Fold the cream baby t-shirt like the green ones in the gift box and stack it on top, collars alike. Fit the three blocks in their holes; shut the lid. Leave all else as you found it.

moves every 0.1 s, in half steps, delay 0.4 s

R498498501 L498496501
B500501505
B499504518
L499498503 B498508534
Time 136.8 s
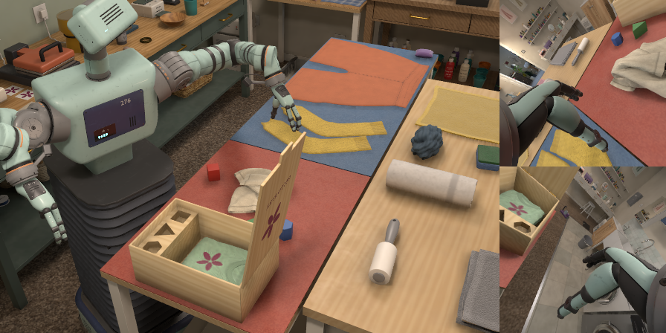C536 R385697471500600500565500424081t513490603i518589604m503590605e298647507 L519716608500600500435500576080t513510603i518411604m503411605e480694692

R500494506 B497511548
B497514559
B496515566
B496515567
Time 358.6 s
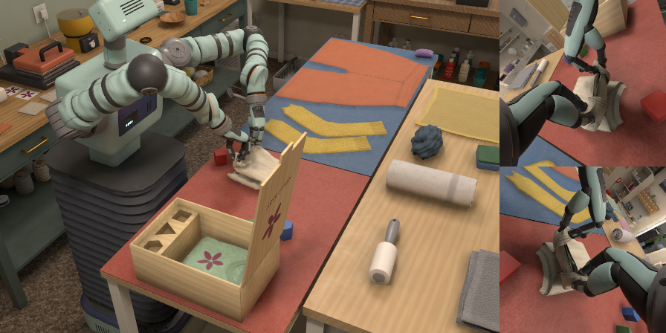C536 R484732583497600499599504515000t512530604i516542605m504542605e436637531 L496732604487599500468496595001t513471606i518458605m506458606e493686700

R495524498503502471500 L496524502475498491500
R496522497504502473500e515554485 L498522501475498491500
R500520496503502476500 L502520499477496491500
R500518496503500480500 L504516498481496494500
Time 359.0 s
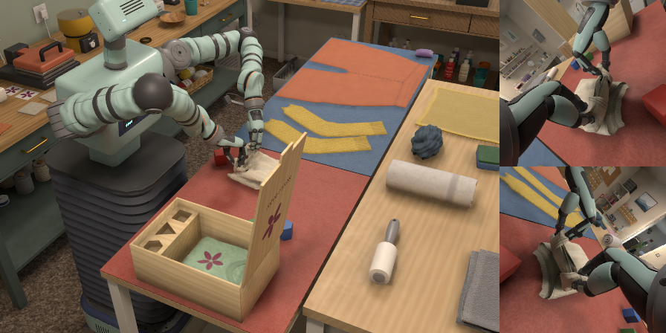C536 R483737583516599502598483514000t512530604i516542605m504542605e440648525 L496737604494598481467516593001t513471606i518458605m506458606e487691708

R500514496503500485500 L502512499485498497500
R501506497 L500506500492500497500
hold
R497498499499500498500 L497498499
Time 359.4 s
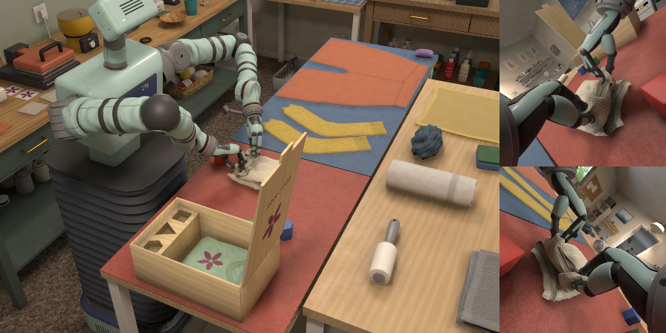C536 R484742583534594504593466512000t512530604i516542605m504542605e442660522 L497742604500594465467533588000t513471606i518458605m506458606e482698712

L497498499
hold
hold
hold
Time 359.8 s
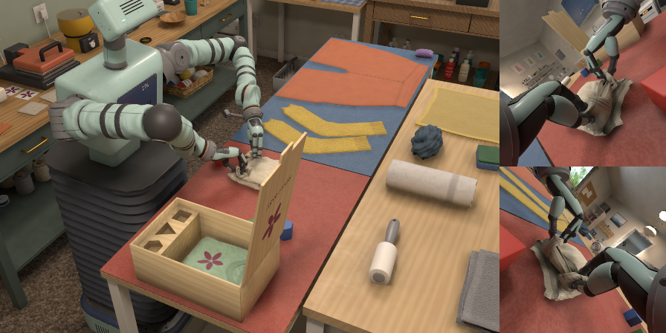C536 R485743582537593505592462512000t512530604i516542605m504542605e443663521 L497743604501592461467537587000t513471606i518458605m506458606e480700713

hold
L499498498
hold
hold
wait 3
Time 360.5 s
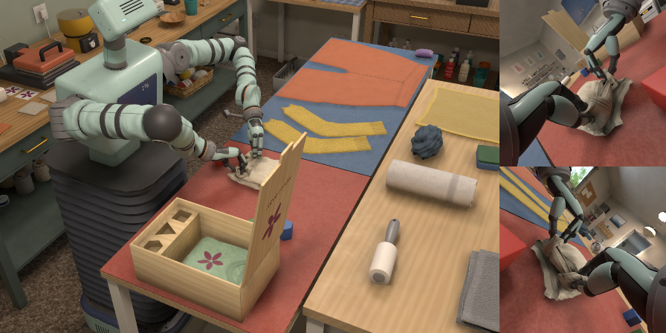C536 R485743582537593505592462512000t512530604i516542605m504542605e443663521 L497743604501592461467537587000t513471606i518458605m506458606e480700713

Rt502518493i500489495m500494497 Lt502476491i498514494
Rt501509497i501497498m500501499 Lt501486495i500505498m498501498
Rt501496500i502511500m500512500 Lt500502498i500488501m498489499
Rt501488500i502519501m500517500 Lt499510499i499482500m499483499
Rt500485501i501518500m500515500 Lt499513499i499481499m499484499
Rt500489501i500512500m500510500 Lm499489500
Ri500503499 Lt500505500i499494500
Rt500499500 Li500499500
Ri500499500 Li500501500
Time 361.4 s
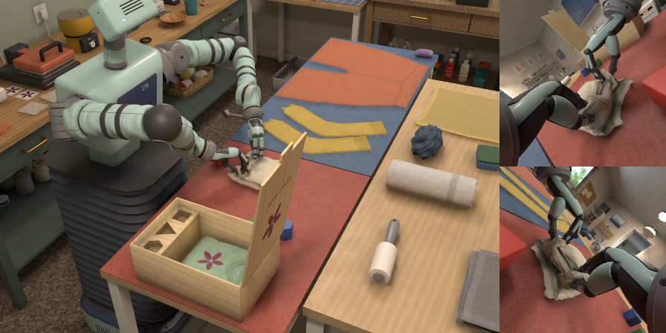C536 R485743582537593505592462512016t513525604i518554606m503554605e443663521 L497743604501592461467537587015t513475604i518448606m504447605e480700713

hold
hold
hold
hold
hold
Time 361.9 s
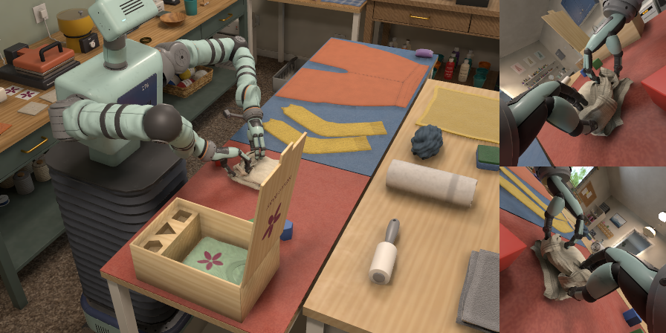C536 R485743582537593505592462512030t513518604i518560605m503561605e443663521 L497743604501592461467537587030t513482604i518439605m503439605e480700713

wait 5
R494490501499500503500 L495490503503500501500e506484499
R491482500499500507500 L493482504505500502500e511470499
R490476498500500509500 L493476504508500503500e512468496
R492474497498502510500 L494474505510502502500
R494472497498502513500 L497472504513502502500
R495472496498500514500 L499470503513502504500
R497472495498500514500e484454508 L498472501513502504500
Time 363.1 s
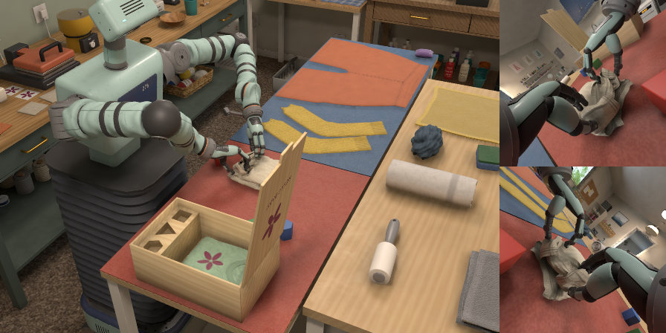C536 R484740582533594504593466512030t513518605i518560605m503561605e442658521 L497740605499594465467533588030t513482604i518439605m503439605e482695713

R498474496498500513500e485454510 L497474499512502505500
R497476499498500510500 L498478501511502503500
R497482499500500509500 L498482501508502503500
R497488499 L497488499
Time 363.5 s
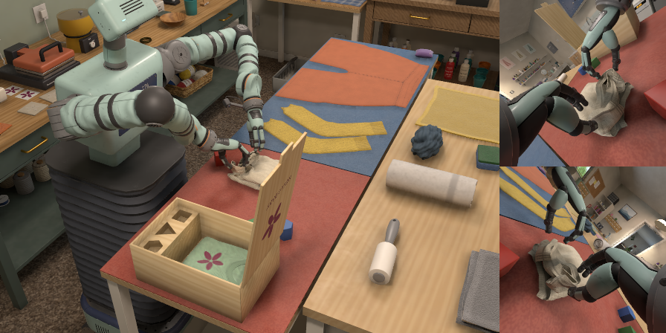C536 R483735582524597503596476511030t513518605i518560605m503561605e439649522 L497735606497596474467524591030t513482604i518439605m503439605e485687711

hold
hold
hold
hold
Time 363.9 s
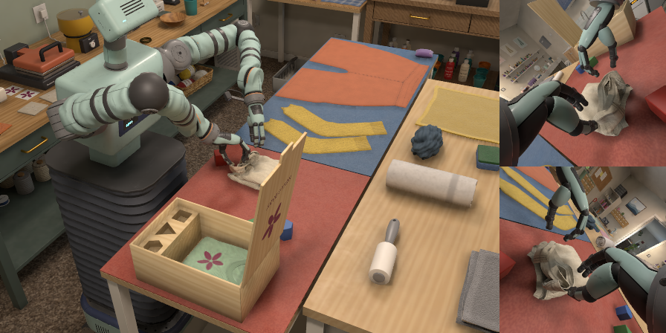C536 R482732581517598502598482512030t513518605i518560605m503561605e436644523 L497732606494598480468517593030t513482604i518439605m503439605e486684709

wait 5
R499496498t500499500i500501500m500501500 L497496499502500499500
R508494498499504503500t500498500i500503500m500502500 L504490503504502498500
R517492498501510506500 L510482506504504498500
R522490500502512508500 L516476510504508495500
R527488500500516509500t500499500 L519472510506510495500
R531490499499518512500 L524472512506510495500
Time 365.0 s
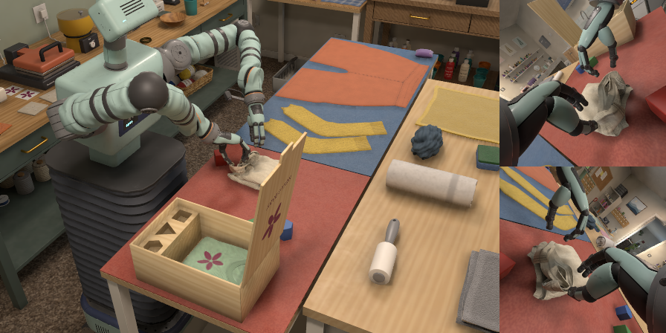C536 R483731581517599502598483511031t513518605i518561605m503561605e436643524 L497732606494598480468517593030t513482604i518439605m503439605e486683709

R534490500499520512500 L529472512506512495500
R536492499500522513500e510490545 L535474511507514492500
R538494498500522513500 L538476512507514492500
R538494500502522512500 L540482513506514495500
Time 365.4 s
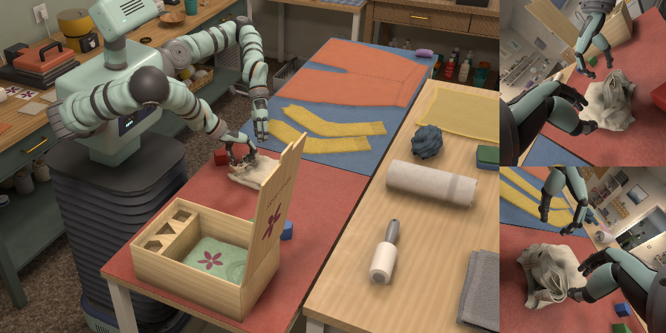C536 R489730581510599501599490501034t513516604i518563605m503563605e437640530 L501727608496599484474514596030t513482604i518439605m503439605e486679710

R536496499502524512500 L542490512506516495500
R536502499504522512500 L546494510503518496500
R533506499503522510500 L548496509501518497500
R530508500504520507500 L548498506502518499500
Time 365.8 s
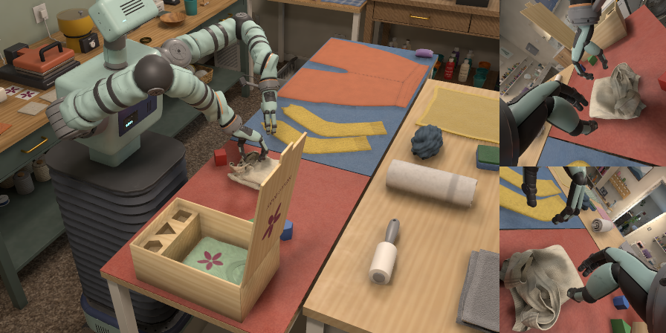C536 R497729581500600500599500484034t513516604i518563605m503563605e439639538 L510722612500599489485510598030t513482604i518439605m503439605e487677709

R525510500504518507500 L547496505502518499500
R522512500504516507500 L543496505500516500500
R520512499501516506500 L539496502499514498500
R515510499500514504500 L535496502501510497500
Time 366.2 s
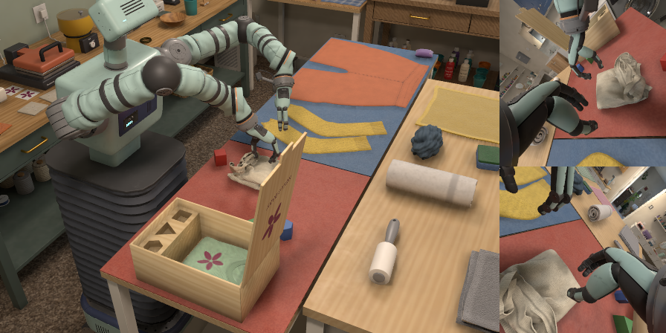C536 R505730581491600503594510468034t513516604i518563605m503563605e443644543 L521722614500600491499509600030t513482604i518439605m503439605e490681705

R509508500502510504500 L526498502502508499500
R503502501 L513498500
R500498500 L502496499
L497496499499500498500
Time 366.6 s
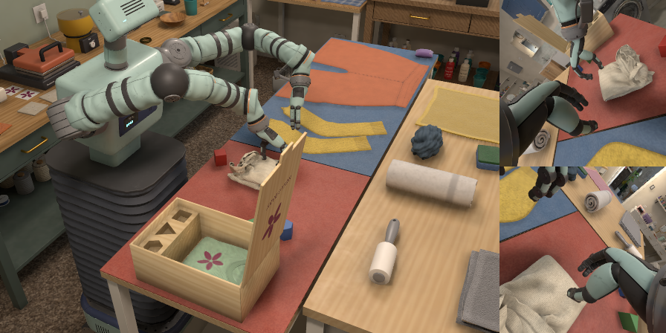C536 R510734582486599507589516457034t513516604i518563605m503563605e446650546 L531722615499600491511509599030t513482604i518439605m503439605e494685700

L496496500
hold
R497498499
R496504497
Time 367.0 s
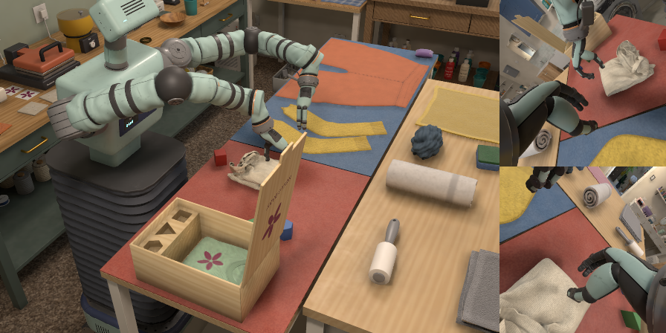C536 R512735582485599508587517454034t513516604i518563605m503563605e447651546 L534722615499600492513508599030t513482604i518439605m503439605e495686698

R496512497
R497518499
R497522499
R497526499
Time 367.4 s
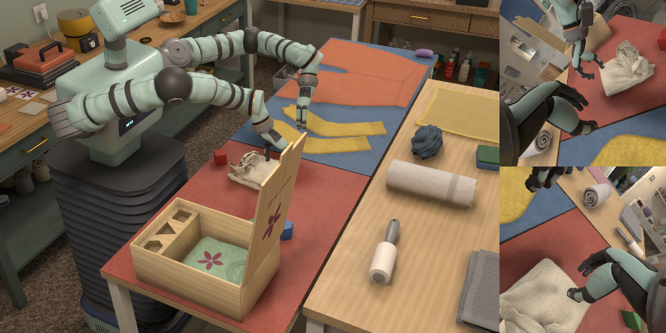C536 R512735582485599508587517454034t513516604i518563605m503563605e447651546 L534722615499600491514509599030t513482604i518439605m503439605e495686698

R497526499
R496526500
R496524500
R497520499
